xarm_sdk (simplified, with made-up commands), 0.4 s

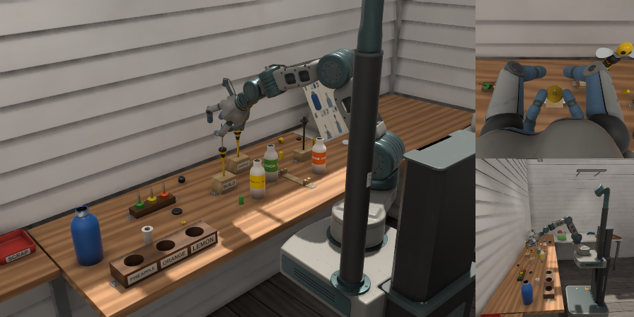R 712 -26 257, 76 5 -65, -41 -74 -54, 50, tips 0 -34 158, 34 0 157, 0 34 157, -35 0 158. Base. Camera -640 900 859, 73 -54 -41, -61 -80 -3
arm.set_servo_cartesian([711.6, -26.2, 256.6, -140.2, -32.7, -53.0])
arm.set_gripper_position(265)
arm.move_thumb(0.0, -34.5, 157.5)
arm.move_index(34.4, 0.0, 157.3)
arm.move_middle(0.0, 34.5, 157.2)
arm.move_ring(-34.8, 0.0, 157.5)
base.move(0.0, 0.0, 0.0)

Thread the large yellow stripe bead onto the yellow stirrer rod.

arm.set_servo_cartesian([712.1, -25.9, 212.9, -140.2, -32.7, -53.1])
arm.set_gripper_position(187)
arm.move_thumb(0.0, -34.2, 157.6)
arm.move_index(34.3, 0.0, 157.6)
arm.move_middle(0.0, 29.8, 155.7)
arm.move_ring(-30.0, 0.0, 156.2)
